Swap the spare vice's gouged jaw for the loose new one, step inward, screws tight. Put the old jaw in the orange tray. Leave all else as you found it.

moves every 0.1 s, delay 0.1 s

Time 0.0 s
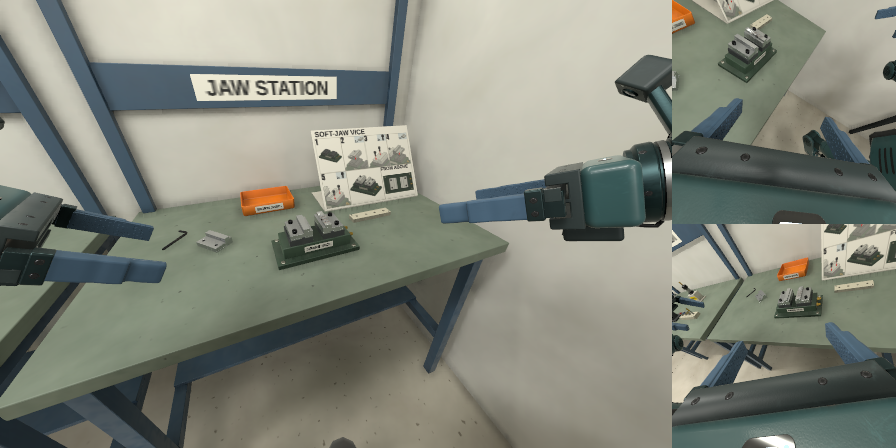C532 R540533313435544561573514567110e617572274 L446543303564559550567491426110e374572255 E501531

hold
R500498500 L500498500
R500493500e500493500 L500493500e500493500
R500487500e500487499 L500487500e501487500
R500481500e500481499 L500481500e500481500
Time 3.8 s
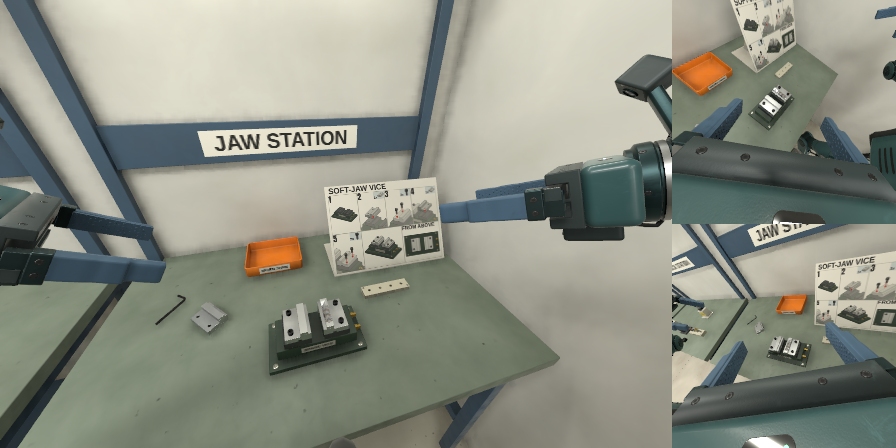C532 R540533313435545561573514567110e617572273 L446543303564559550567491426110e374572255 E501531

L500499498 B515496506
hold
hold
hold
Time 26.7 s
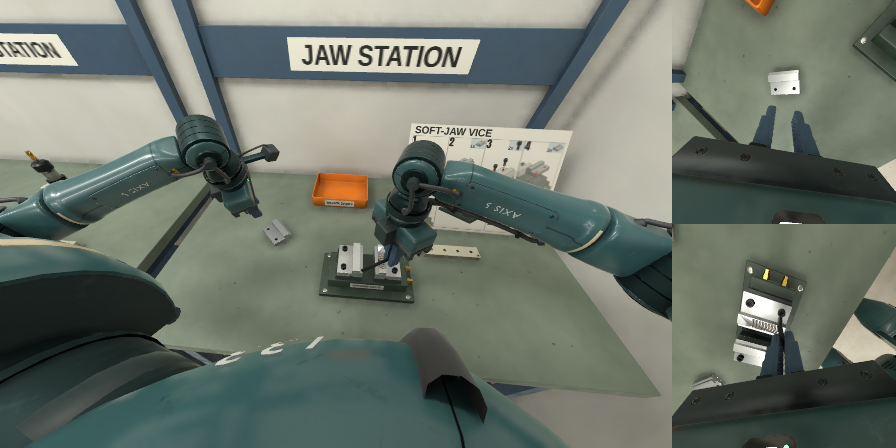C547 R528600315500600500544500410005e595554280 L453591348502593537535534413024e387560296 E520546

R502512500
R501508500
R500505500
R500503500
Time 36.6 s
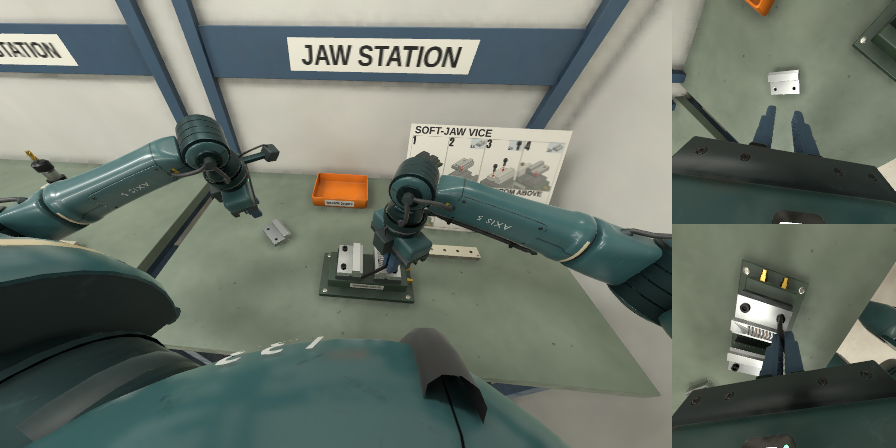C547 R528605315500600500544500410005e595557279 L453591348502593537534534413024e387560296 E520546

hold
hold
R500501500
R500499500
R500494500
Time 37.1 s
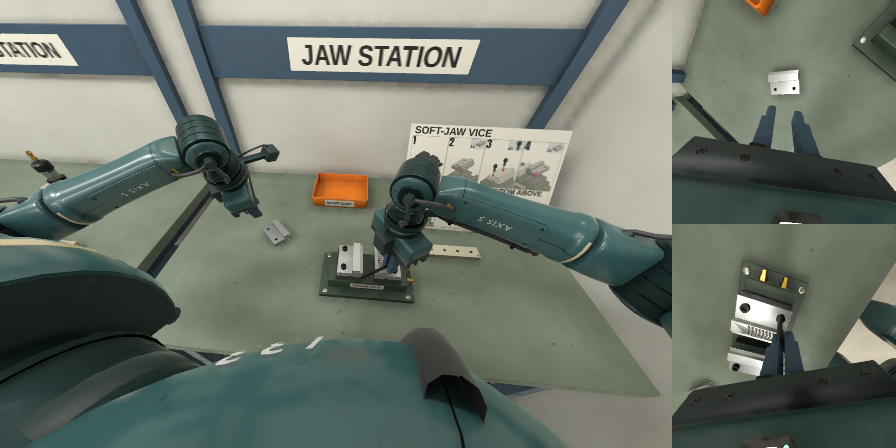C547 R528605315500600500544500410005e595557279 L453591348502593537534534413024e387560296 E520546

R500488500
R499486500
R499487499
R500491500
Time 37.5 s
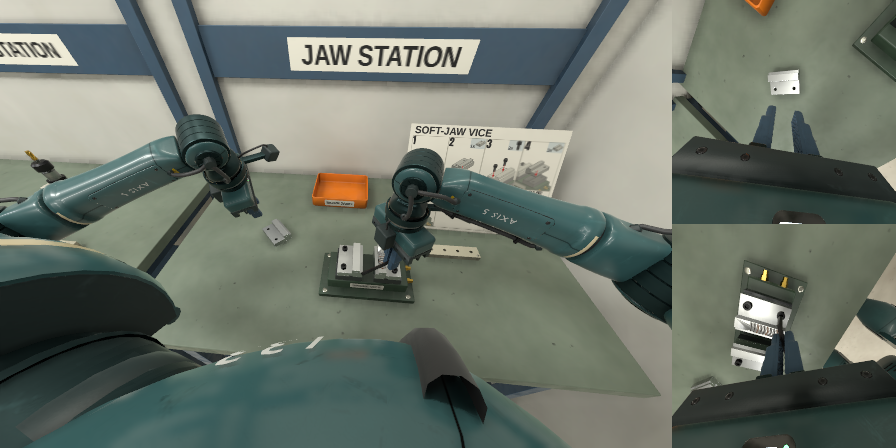C547 R528601315500600500543500410005e595555279 L453591348502593537534534413024e387560296 E520546

R500494500
R500497500
hold
hold
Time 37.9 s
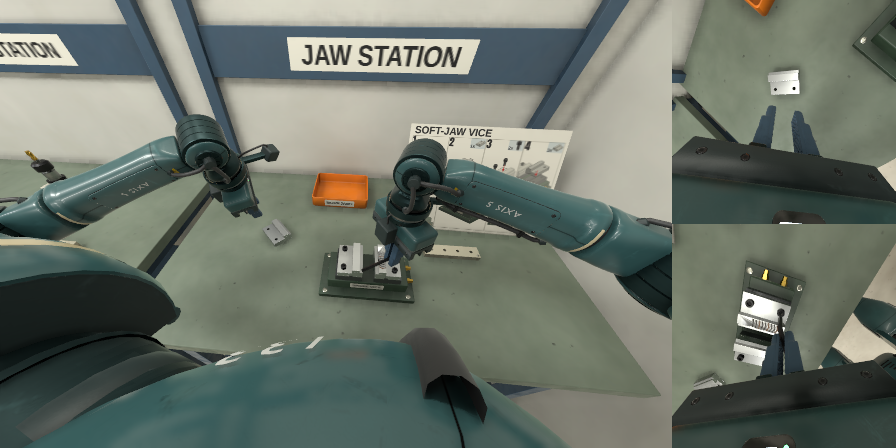C547 R528598315500600500543500410005e595553280 L453591348502593537534534413024e387560296 E520546

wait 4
R500503500
R500506500
R501510500
R501513500
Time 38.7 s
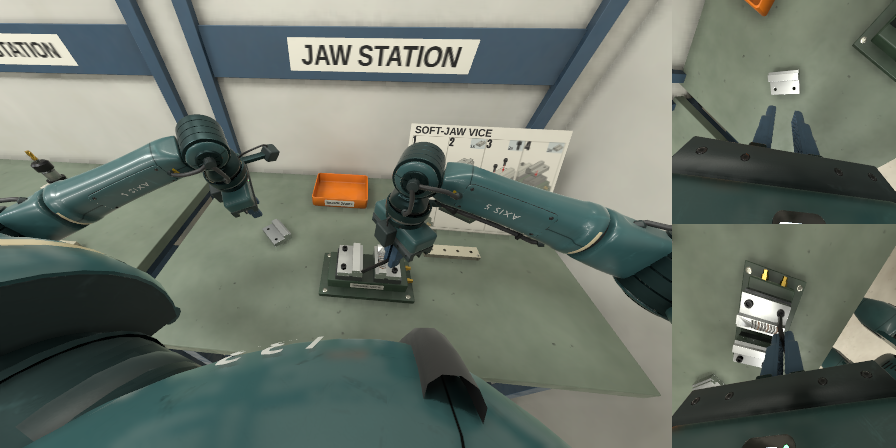C547 R528600315500600499544500410005e595555279 L453591348502593537534534413024e387560296 E520546

R500511500
R500507500
R500504500
R500503500500501500500
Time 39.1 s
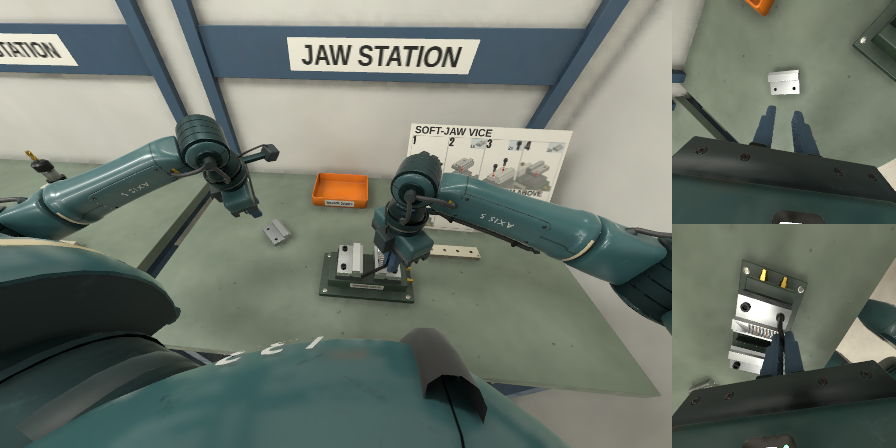C547 R528604315500600500543500410005e595556279 L453591348502593537534534413024e387560296 E520546

R501502500500505500500
R501500500500507500500
R501500500500497500500
R500500501500487500500
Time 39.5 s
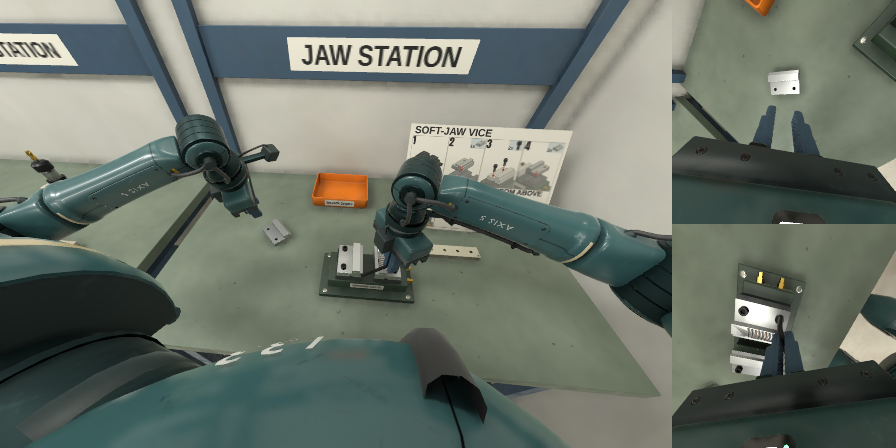C547 R529604315500600499541500409005e595557279 L453591348502593537534534413024e387560296 E520546

R498500502500498500500
R496500502500511500500
R498500498500502500500
R501500495500489500500
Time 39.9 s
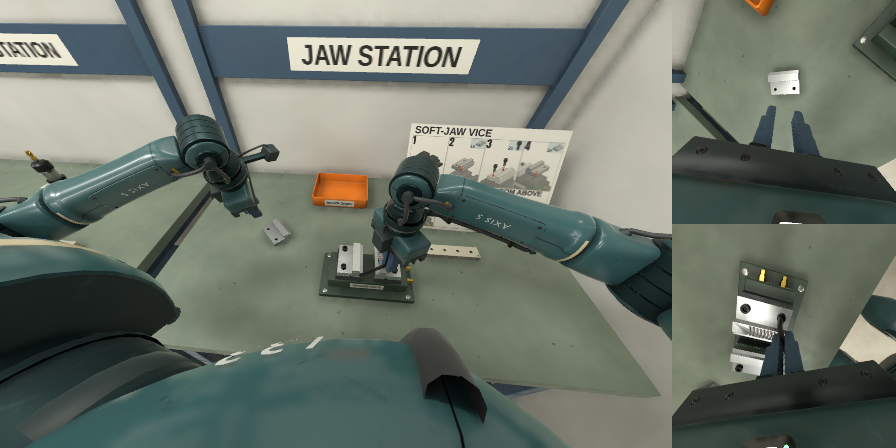C547 R528604315500600499539499408005e594557279 L453591348502593537534534413024e387560296 E520546

R503500497500494500500
R503501501500505500500
R501501503500505500500
R499501502500499500500
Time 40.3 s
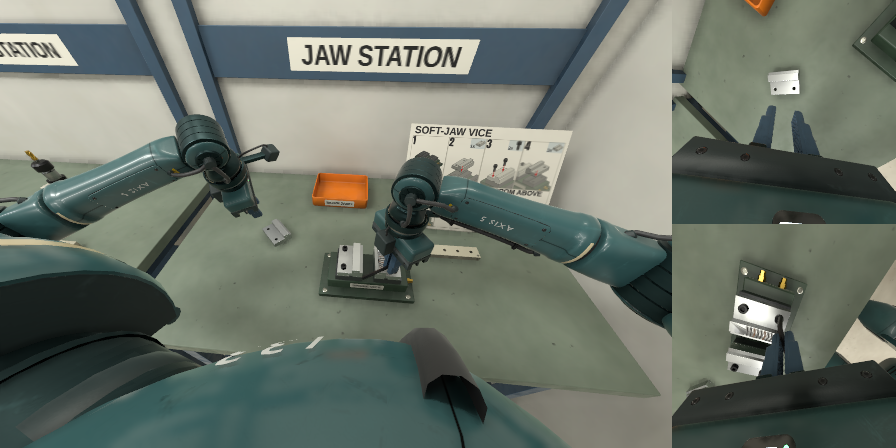C547 R529605315500600499543500410005e595557279 L453591348502593537534534413024e387560296 E520546

R498502500500499500500
R499503499
R500503499500501500500
hold
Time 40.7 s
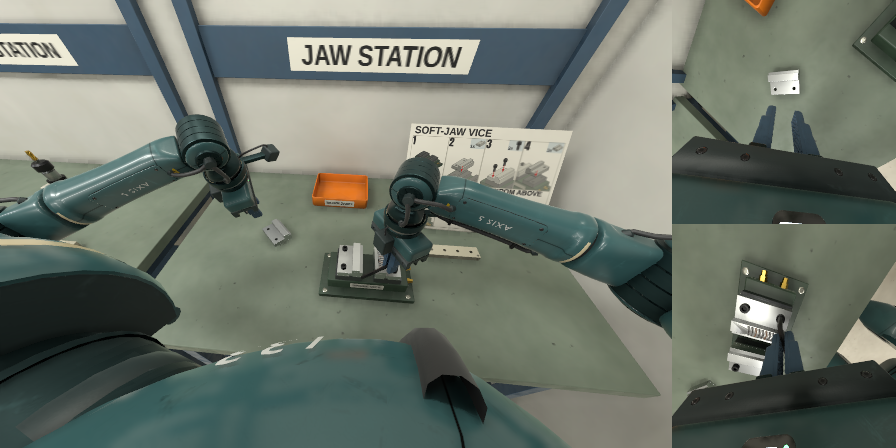C547 R528605315500600500543500410005e595557279 L453591348502593537534534413024e387560296 E520546

hold
R500501499
R500499499
R500494500
R500488500
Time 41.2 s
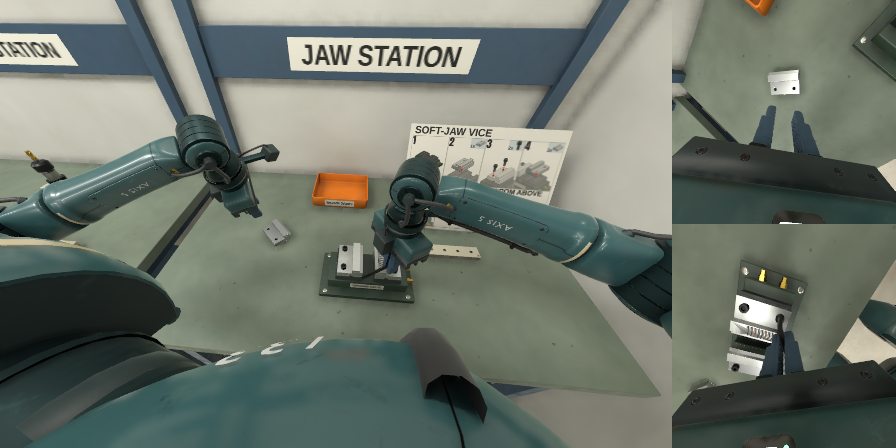C547 R528604315500600500543500410005e595556279 L453591348502593537534534413024e387560296 E520546

R500486500
R500487500
R500491500
R499494500
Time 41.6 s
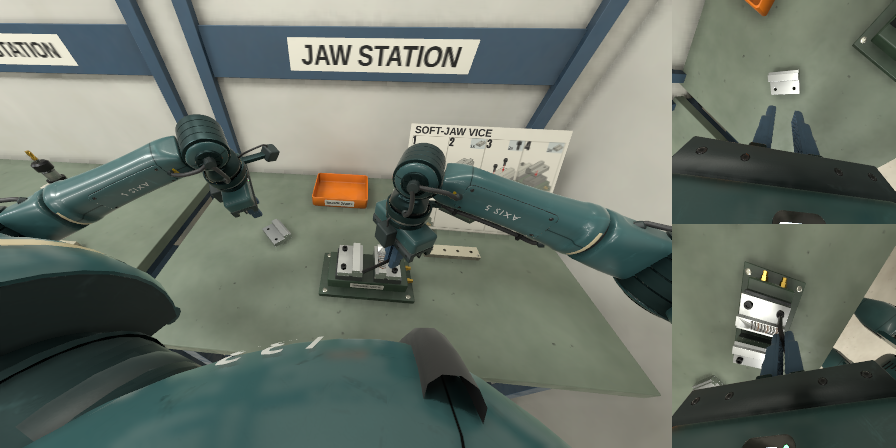C547 R528599315500600500543500410005e595554280 L453591348502593537534534413024e387560296 E520546

hold
R500499500
hold
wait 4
R500503500
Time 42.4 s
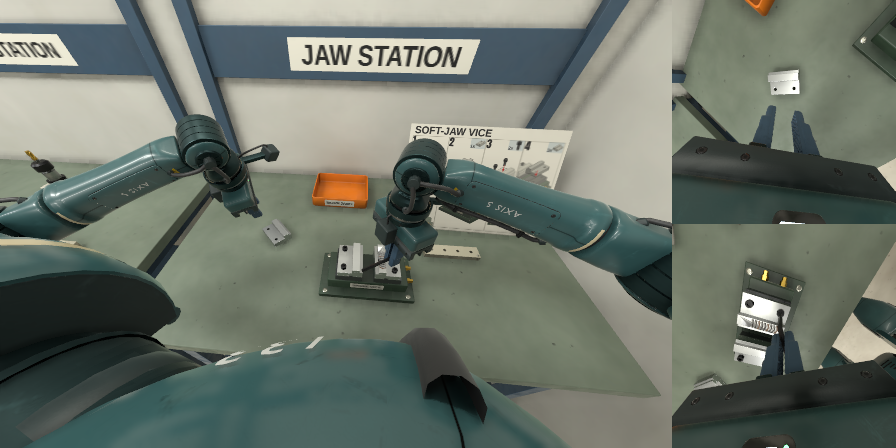C547 R528598315500600500543500410005e595553280 L453591348502593537534534413024e387560296 E520546

R500506500
R500510500500499500500
R500512500
R500511500
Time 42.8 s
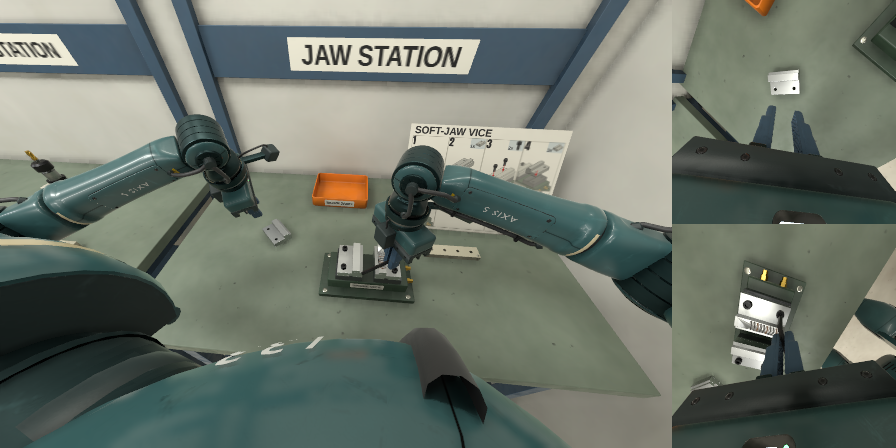C547 R528601315500600499544499410005e595555280 L453591348502593537534534413024e387560296 E520546

R500507500
R500504500
R500503500
R501502500
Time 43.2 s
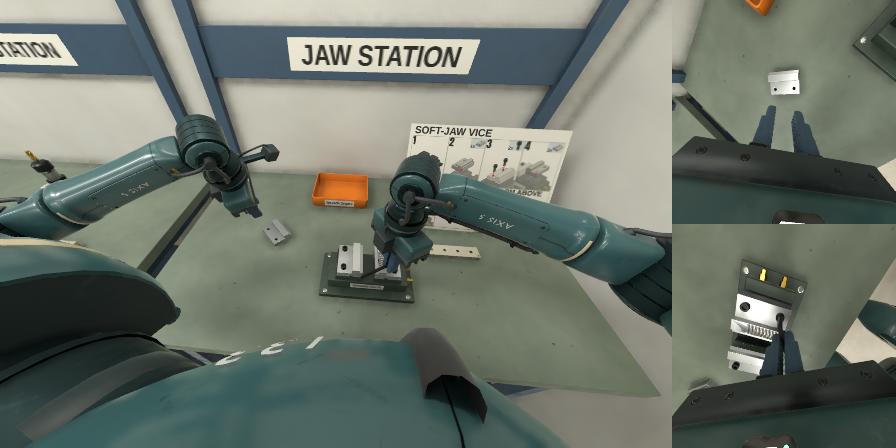C547 R528604315500600500544499410005e595556279 L453591348502593537534534413024e387560296 E520546

R502501500500501500500
R501500501500500500500
R500500502500498500500
R498500501500499500500
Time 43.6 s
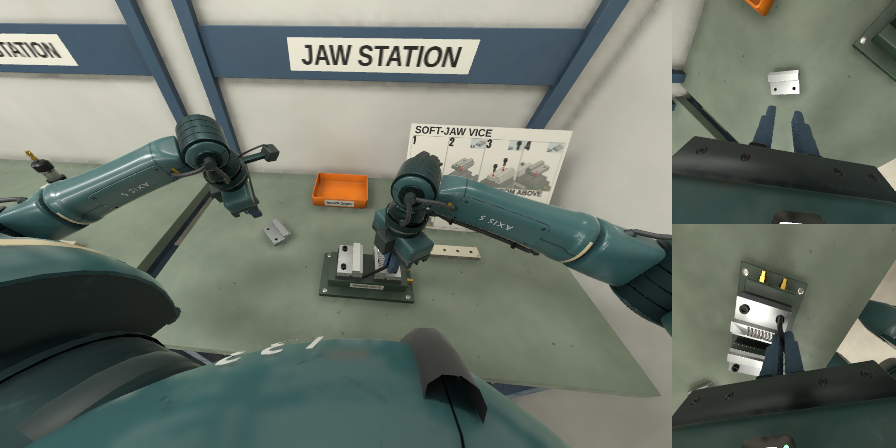C547 R529604315500600499544499410005e595557279 L453591348502593537534534413024e387560296 E520546

R496500500500502500500
R498500498500500500500
R500500497500498500500
R502501498500500500500
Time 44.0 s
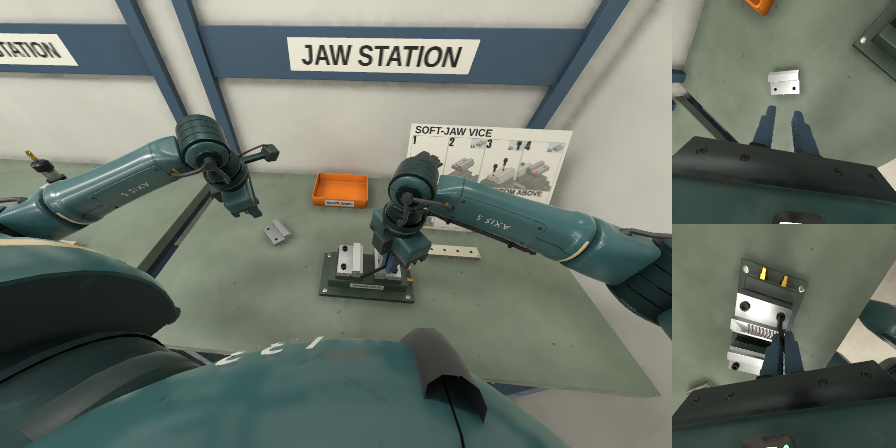C547 R528604314500600500545499411005e594557279 L453591348502593537534534413024e387560296 E520546

R503501501500502500500
R501501502500500500500
R500501501500498500500
R499502500
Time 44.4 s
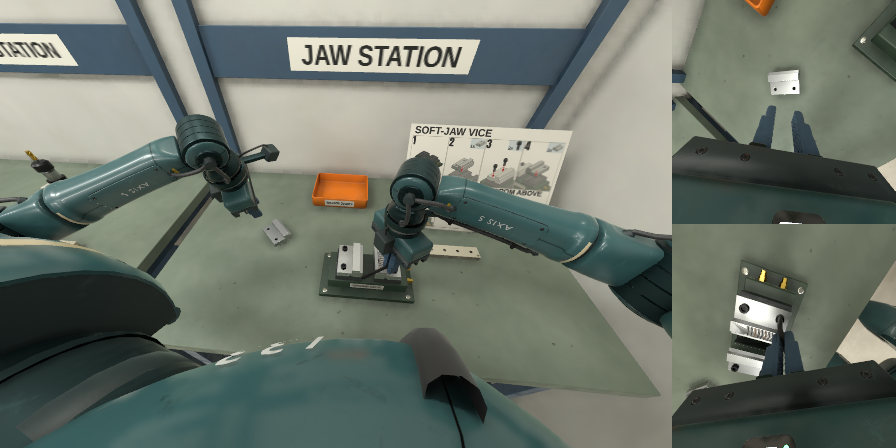C547 R528605315500600499545499411005e595557279 L453591348502593537534534413024e387560296 E520546

R499503500500500501500
R499503500500501501500
hold
hold
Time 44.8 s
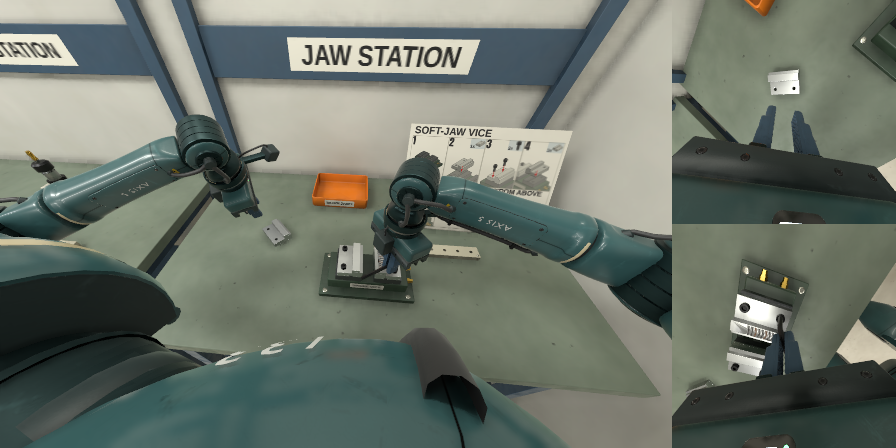C547 R528605315500600500544500410005e595557279 L453591348502593537534534413024e387560296 E520546

R500501500
R500499500
R500494500
R500488499
R500486499
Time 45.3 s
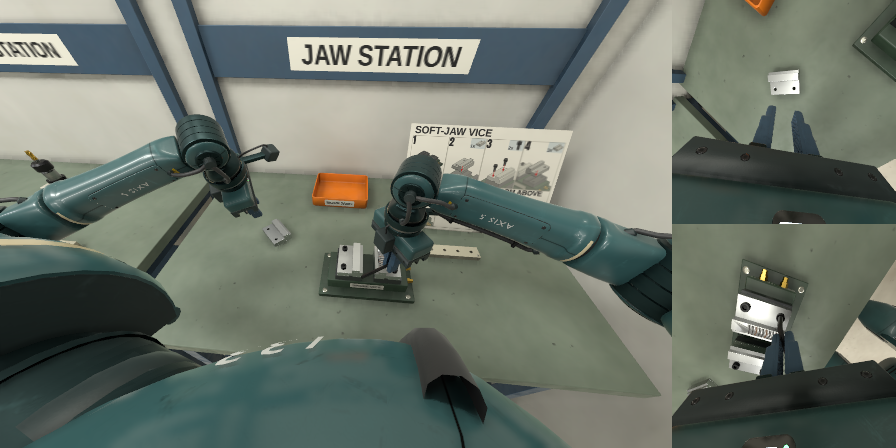C547 R528602315500600500544500410005e595556279 L453591348502593537534534413024e387560296 E520546

R500487500
R500491501
R499494500
R499497500
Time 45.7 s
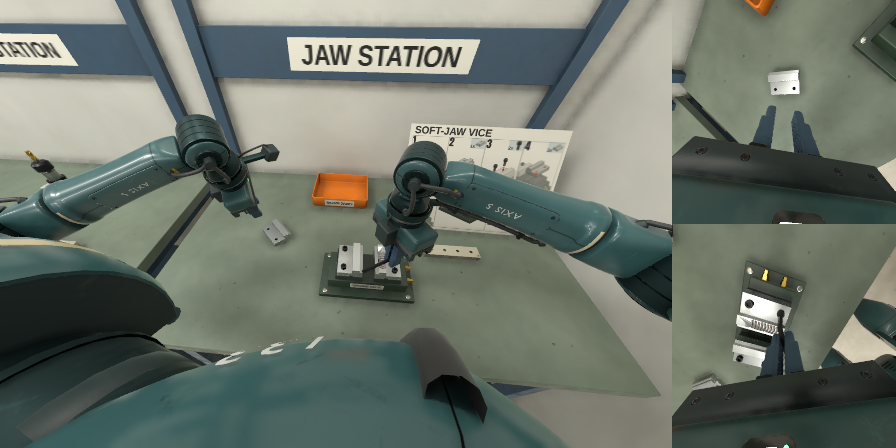C547 R528598315500600500544500410005e595554280 L453591348502593537534534413024e387560296 E520546

R500499500
hold
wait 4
R500503500
R499507500
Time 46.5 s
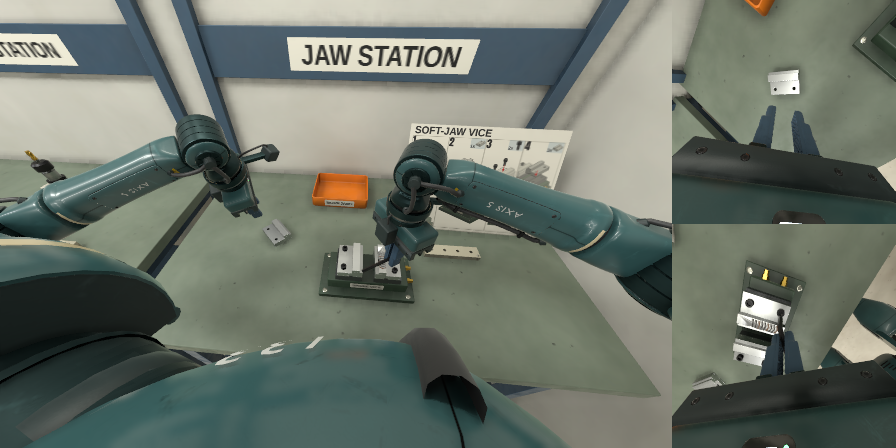C547 R528598315500600500544500410005e595554280 L453591348502593537534534413024e387560296 E520546

R499511500500501500500
R499513500
R500512500
R500508500
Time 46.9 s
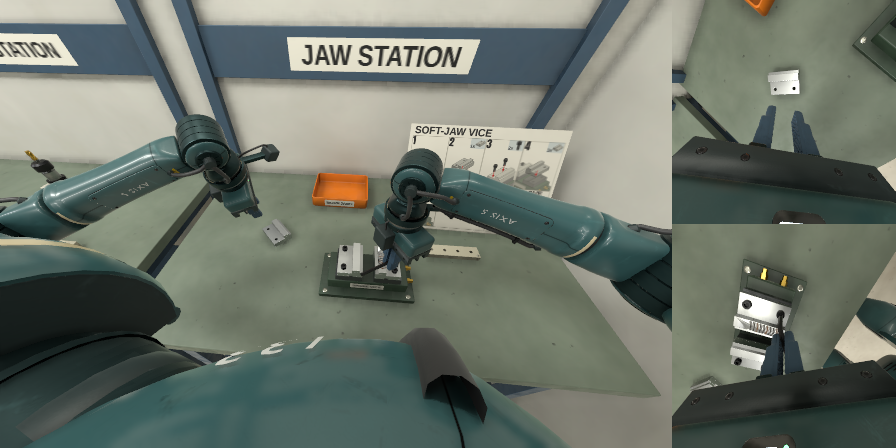C547 R528602315500600500543500410005e595556279 L453591348502593537534534413024e387560296 E520546

R500504500
R500503500500501500500
R501502500
R502501500500501500500
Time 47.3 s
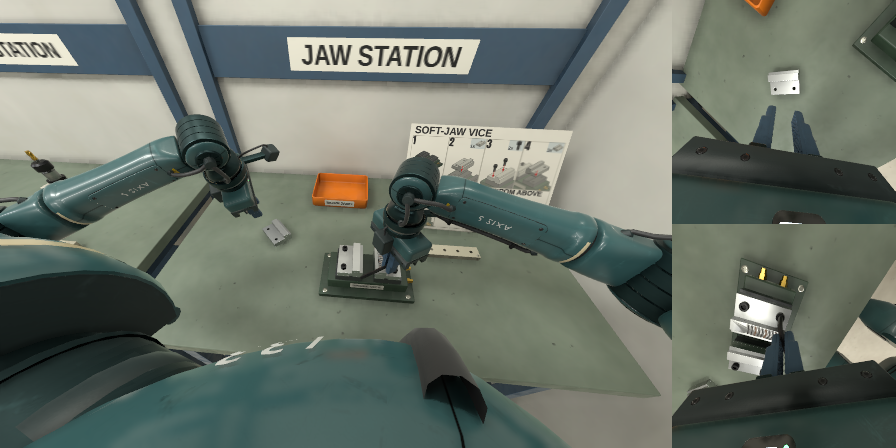C547 R528605315500600500543500410005e595557279 L453591348502593537534534413024e387560296 E520546

R502501501500500500500
R500501502500498500500
R498501502500499500500
R497502500500502500500
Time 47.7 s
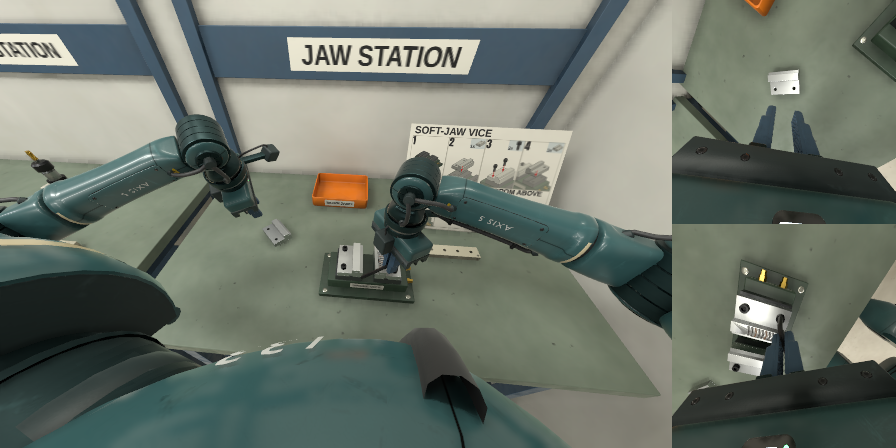C547 R528605315500600500544500410005e594557279 L453591348502593537534534413024e387560296 E520546

R498502498500500500500
R499502496
R501502498
R502501500500502500500
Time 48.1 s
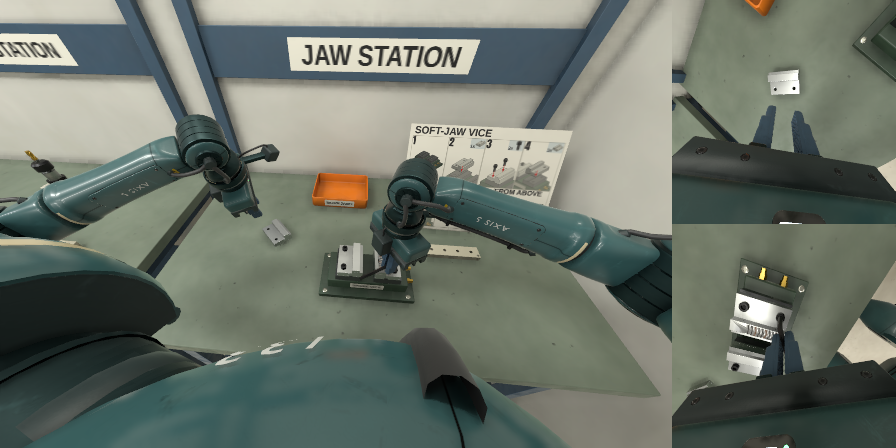C547 R528605315500600500543500410005e594557279 L453591348502593537534534413024e387560296 E520546

R501501501500501500500
R500501501500498500500
R500502501
R500502500500501500500
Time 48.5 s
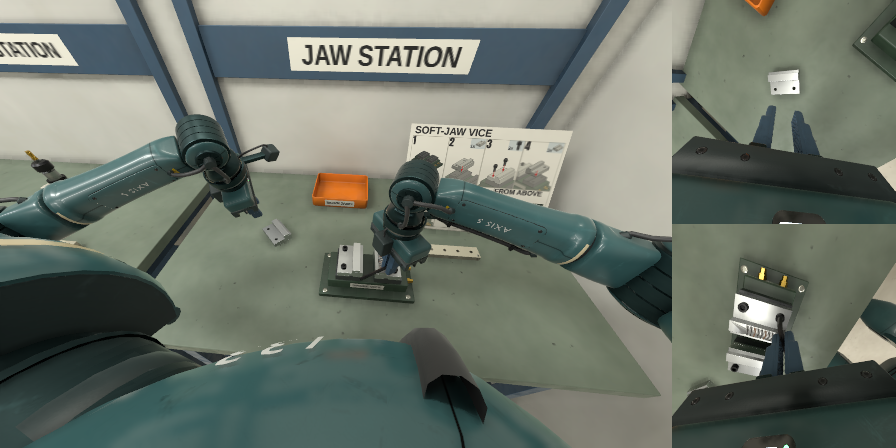C547 R528606315500600500544500410005e595557279 L453591348502593537534534413024e387560296 E520546

hold
hold
R500501500500500500514
R500501500500500500513
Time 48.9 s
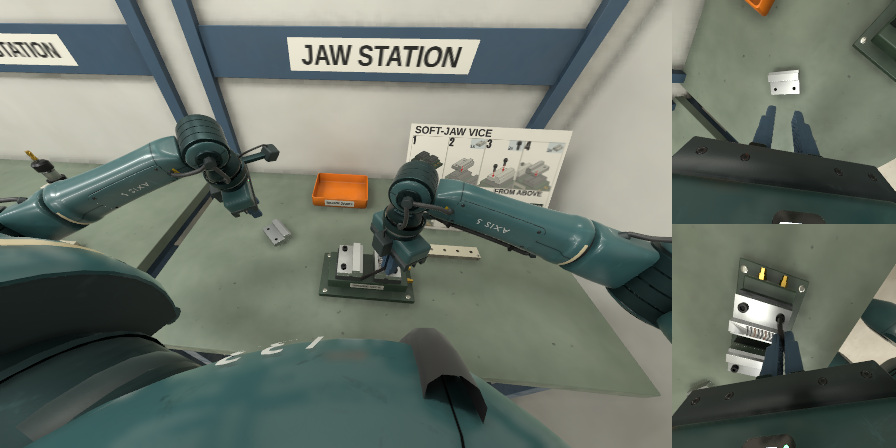C547 R528606315500600500543500410005e595558279 L453591348502593537534534413024e387560296 E520546

hold
hold
hold
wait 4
R500490500
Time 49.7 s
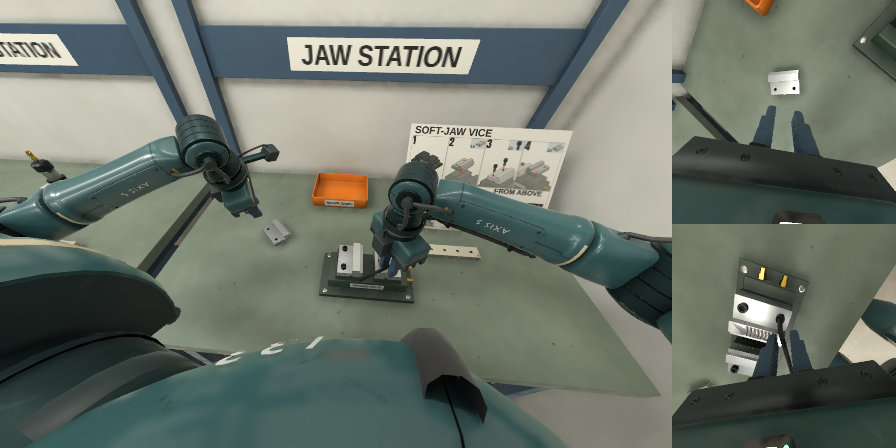C547 R528606315500600500543500410018e595558279 L453591348502593537534534413024e387560296 E520546

R500482500
R496482500
R490487500
R480494504
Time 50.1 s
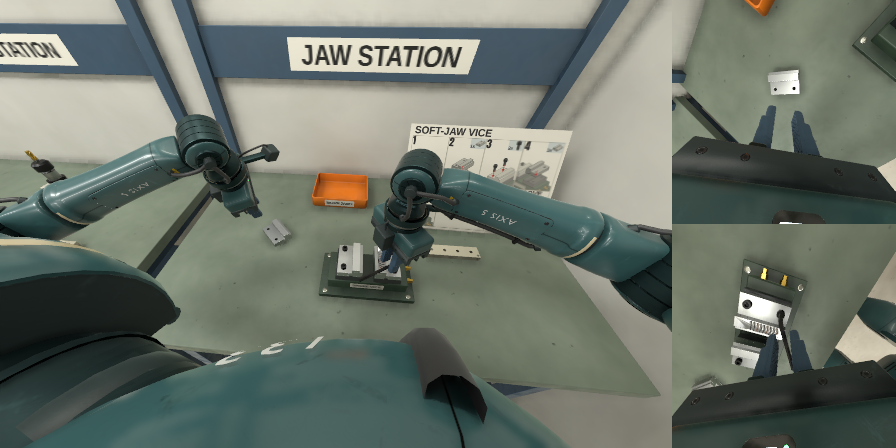C547 R527600315500600500543500410018e593554281 L453591348502593537534534413024e387560296 E520546

R474501509500499500482
R480508508
R491513505
R498516502
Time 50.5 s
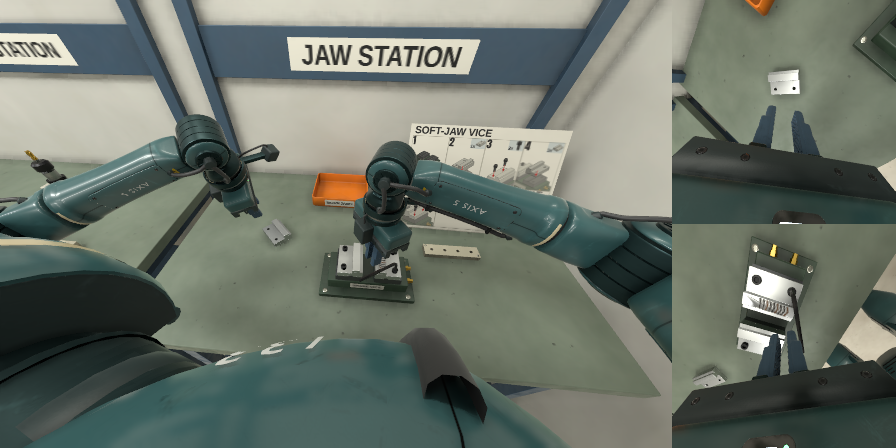C547 R518601317500600500544500410002e586555284 L453591348502593537534534413024e387560296 E520546

R500515499
R502510491
R505504483
R510501478
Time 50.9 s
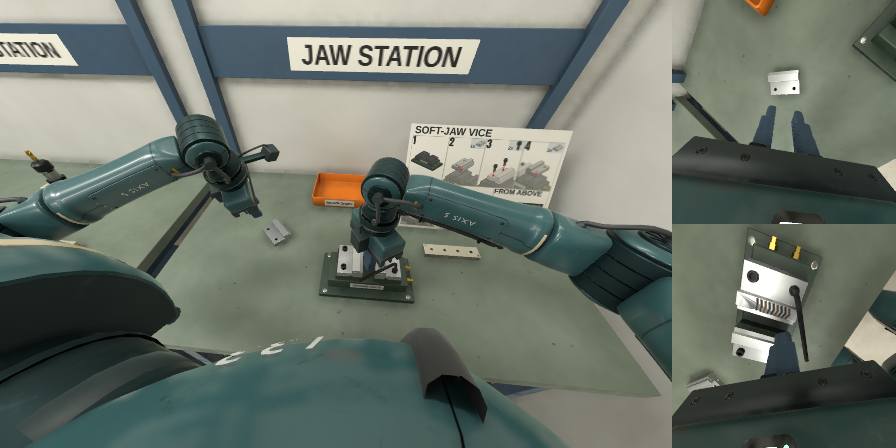C547 R518606316500600500544500410000e586558283 L453591348502593537534534413024e387560296 E520546

R516500477
R525501478
R534500484
R541499499
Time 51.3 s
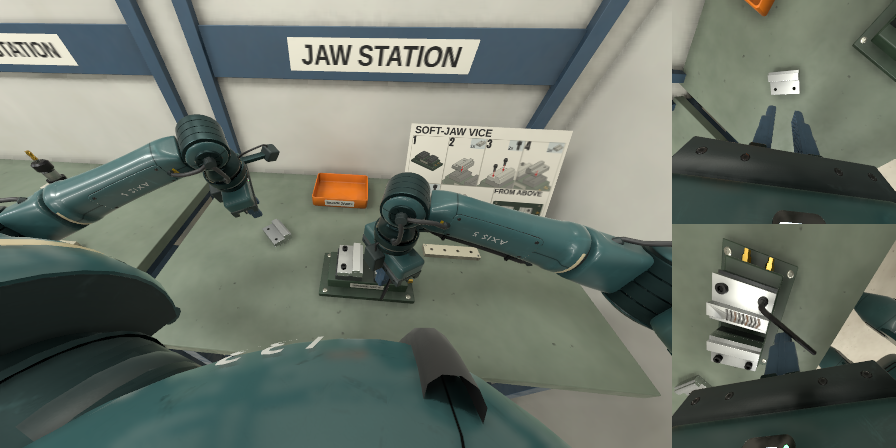C547 R525606307500600500544501410000e595559278 L453591348502593537534534413024e387560296 E520546

R543499515
R531500532
R515500543
R492500543
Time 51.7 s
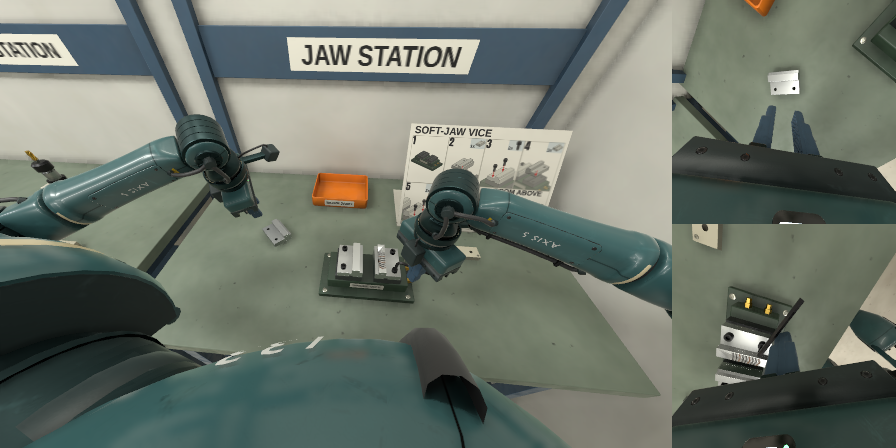C547 R542606315499600500544500410000e603557273 L453591348502593537534534413024e387560296 E520546

R474500535
R462499516501500499500
R458499495
R467500475
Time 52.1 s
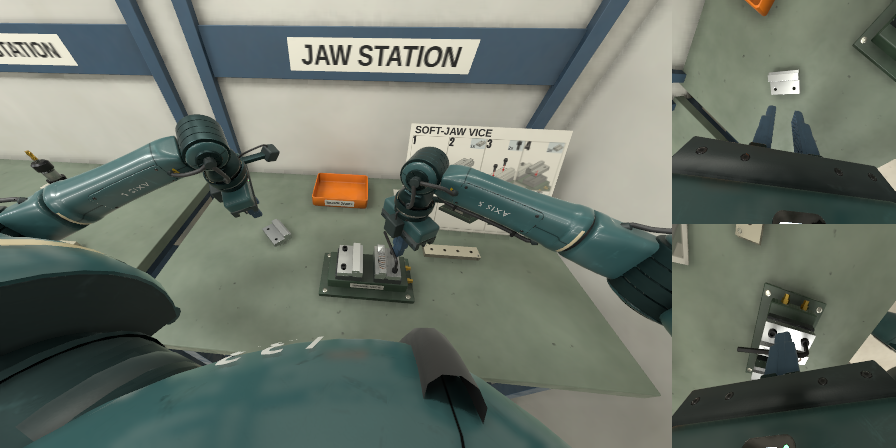C547 R533606326500600499544499410000e593556280 L453591348502593537534534413024e387560296 E520546

R482500461
R506500460
R525500467
R538500485
